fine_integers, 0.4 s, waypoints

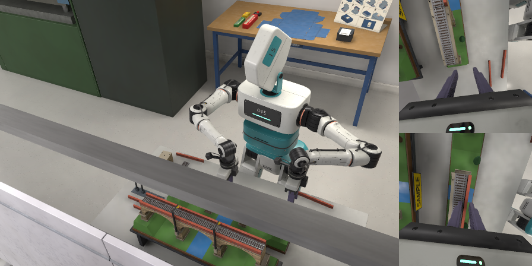R 496 39 184, -1 -1 -100, -99 -17 1, 21. L 420 320 223, 0 0 -100, -99 -16 0, 48. Base. Camera 1363 680 1444, -57 -51 -64, -62 78 -8
49553,3930,18363,23918,-20165,59,2145,42004,31962,22301,23946,-20276,25,4780,0,0,0

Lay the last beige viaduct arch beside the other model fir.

49534,2696,21479,24352,-19639,64,6145,42003,31994,22317,23953,-20278,23,4780,0,4,5
